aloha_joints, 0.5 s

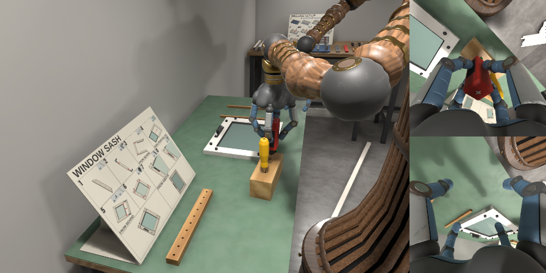R joints 89 81 -132 138 44 -54 -22, 407 -311 79, 23 20 -95, 6 97 22, 149, tips 0 -84 179, 85 0 179, 0 84 179, -84 0 179. L joints 62 73 -106 135 67 -91 66, 463 207 173, 0 0 -100, -99 17 0, 41, tips 0 30 179, 30 0 180, 0 -31 179, -31 0 179. Torso joints 466. Base. Camera 442 1147 653, 23 -86 -46, -97 -23 -6
[1.078, 1.282, -1.844, 2.351, 1.177, -1.587, 1.144, 0.21, 0.000, 0.030, 0.179, 0.030, 0.000, 0.180, 0.000, -0.031, 0.179, -0.031, 0.000, 0.179, 1.560, 1.418, -2.305, 2.416, 0.764, -0.944, -0.390, 0.76, 0.000, -0.084, 0.179, 0.085, 0.000, 0.179, 0.000, 0.084, 0.179, -0.084, 0.000, 0.179, 0.466, 0.000, 0.000, 0.000]

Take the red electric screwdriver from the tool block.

[1.079, 1.282, -1.844, 2.351, 1.177, -1.588, 1.143, 0.11, 0.000, 0.007, 0.168, -0.004, 0.000, 0.161, 0.000, 0.002, 0.161, 0.001, 0.000, 0.162, 1.560, 1.418, -2.305, 2.416, 0.764, -0.944, -0.390, 0.76, 0.000, -0.084, 0.179, 0.085, 0.000, 0.179, 0.000, 0.085, 0.179, -0.084, 0.000, 0.179, 0.466, 0.000, 0.000, 0.000]
